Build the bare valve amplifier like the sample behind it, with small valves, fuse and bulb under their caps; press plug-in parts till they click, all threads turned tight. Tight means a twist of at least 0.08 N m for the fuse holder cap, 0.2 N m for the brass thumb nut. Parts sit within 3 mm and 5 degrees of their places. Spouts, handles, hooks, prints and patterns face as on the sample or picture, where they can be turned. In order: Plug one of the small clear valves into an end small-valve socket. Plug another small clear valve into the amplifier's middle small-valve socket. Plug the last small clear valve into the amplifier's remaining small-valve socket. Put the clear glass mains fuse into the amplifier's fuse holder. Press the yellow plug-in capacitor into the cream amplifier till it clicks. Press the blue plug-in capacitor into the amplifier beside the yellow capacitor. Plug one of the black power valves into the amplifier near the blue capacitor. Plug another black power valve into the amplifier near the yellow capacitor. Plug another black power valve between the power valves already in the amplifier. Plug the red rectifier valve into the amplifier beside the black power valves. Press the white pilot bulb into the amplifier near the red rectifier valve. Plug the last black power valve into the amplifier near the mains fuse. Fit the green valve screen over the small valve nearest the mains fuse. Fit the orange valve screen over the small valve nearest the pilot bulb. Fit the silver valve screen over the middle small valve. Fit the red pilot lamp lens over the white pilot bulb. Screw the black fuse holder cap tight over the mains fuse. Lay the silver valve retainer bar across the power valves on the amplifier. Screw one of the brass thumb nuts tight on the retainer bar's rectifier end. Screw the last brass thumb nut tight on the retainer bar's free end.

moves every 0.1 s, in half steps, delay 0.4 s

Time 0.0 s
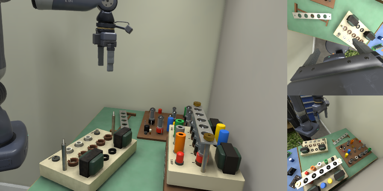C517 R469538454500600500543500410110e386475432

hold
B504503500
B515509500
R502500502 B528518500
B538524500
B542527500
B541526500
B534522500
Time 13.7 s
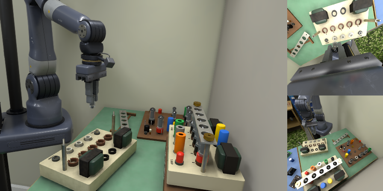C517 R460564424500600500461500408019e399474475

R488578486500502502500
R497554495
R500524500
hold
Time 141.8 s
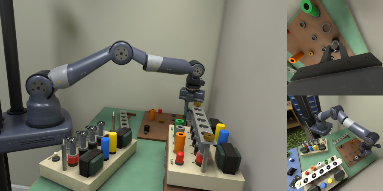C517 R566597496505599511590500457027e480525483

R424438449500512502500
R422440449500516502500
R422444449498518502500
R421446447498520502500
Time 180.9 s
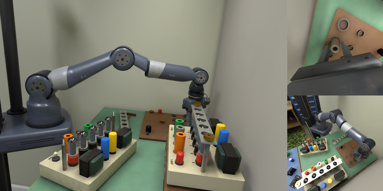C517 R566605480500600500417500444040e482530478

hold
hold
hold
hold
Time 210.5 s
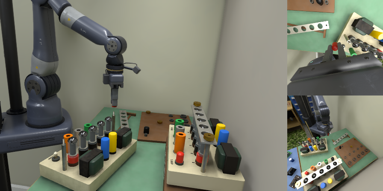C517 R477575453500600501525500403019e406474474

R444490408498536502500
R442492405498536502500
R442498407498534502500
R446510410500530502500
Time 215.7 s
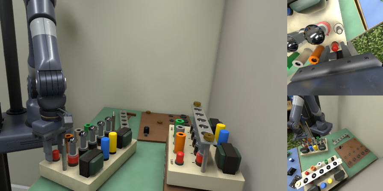C517 R440600396500600501456501410037e413480447

R528406530500484500500
R544420546500478500500
R556442560500474500500
R567470570502470500500
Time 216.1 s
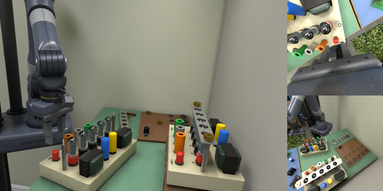C517 R441584397500600501458501409037e408476458

R573492575502470500500
R576510577500470500500
R573520575500470498500
R573526575500470498500
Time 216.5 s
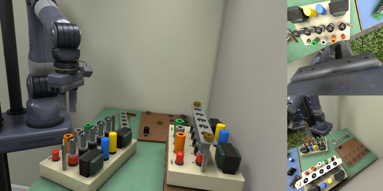C517 R450566407500600500473500404037e403474469

R573528575500470498500
R574528577502470498500
R573528575502470500500
R574528577500470500500
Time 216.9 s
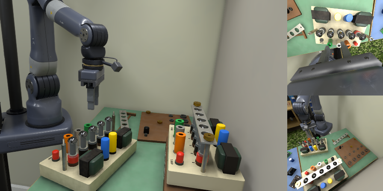C517 R466567423499600500496500400037e404474471

R575526575500470498500
R575528575502470498500
R573534575502470498500
R571540572500472498500
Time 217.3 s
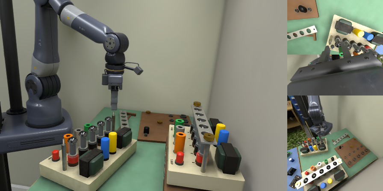C517 R482573440499600500519500402037e413475469

R567548568500474498500
R560560561500478500500
R551570551500484498500
R534570535502492498500
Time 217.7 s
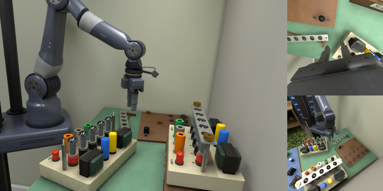C517 R498579456499600500540500408037e425478470

R516560516502496498500
R505534505
R500512500
hold
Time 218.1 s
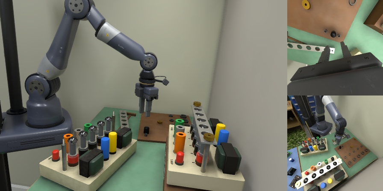C517 R512592470500600499555500416037e441485474

hold
hold
hold
R498498500
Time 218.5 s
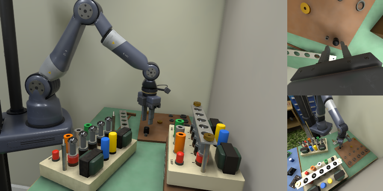C517 R514600473500600500556500417037e447488474

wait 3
R499520496
R499542494
R501546496
R500536500
R500518500
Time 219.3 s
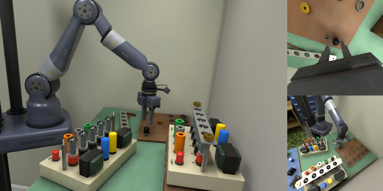C517 R514600473500600500556500417037e447488474

hold
hold
R498500500
R498500500500500500494
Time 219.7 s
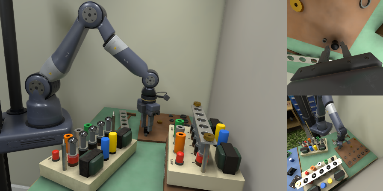C517 R514609472500600500556500417037e452491474

hold
R498498500500500500494
R498498500500500500494
R500498500500500500494
R500500500500500500494
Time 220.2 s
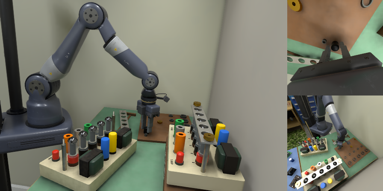C517 R514610472500600500556500417031e452492474

hold
hold
R498500500500500500494
hold
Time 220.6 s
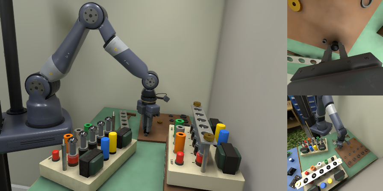C517 R514610472500600500556500417024e452492474

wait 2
R498496500
R498482500
R496464497
R480452487500494500500
R459450476500484500500
R440456468500458500500
R431464460500434500500
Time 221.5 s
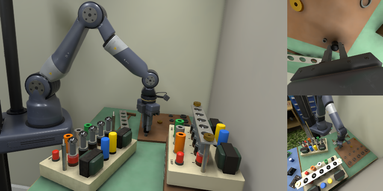C517 R514607472500600500556500417023e451491474

R427470458500422502500
R425474457498416502500
R427478460498416500500
R427480460500414500500
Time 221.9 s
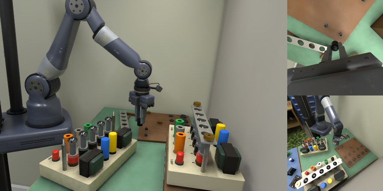C517 R504597466500600501574500432023e440484472

R427480460500414502500
R429482460500416502500
R425484457500418500500
R425486457498426500500
